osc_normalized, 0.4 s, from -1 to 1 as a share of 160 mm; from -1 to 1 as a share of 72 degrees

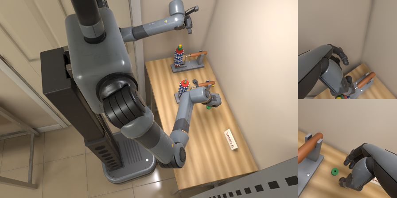R 545 -74 113, 3 16 -99, 98 -19 0, 35, tips 17 21 123, 26 72 124, 6 72 124, -13 40 66. L 566 314 300, 35 -35 -87, -33 -92 23, 17, tips 17 -23 108, 26 -69 109, 6 -44 75, -13 -40 66. Base. Camera 72 -495 1129, 13 47 -87, 95 -30 -2

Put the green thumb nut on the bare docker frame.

[0.168, 0.032, -0.277, -0.108, 0.007, 0.129, 0.27, 0.000, 0.000, 0.000, -0.001, 0.006, 0.000, 0.000, 0.006, 0.000, 0.001, -0.004, 0.006, 0.000, 0.000, 0.000, 0.000, 0.000, 0.000, 0.65, 0.000, 0.000, 0.000, 0.000, 0.000, 0.000, 0.000, 0.000, 0.000, 0.000, 0.000, 0.000, 0.000, 0.000, 0.000]
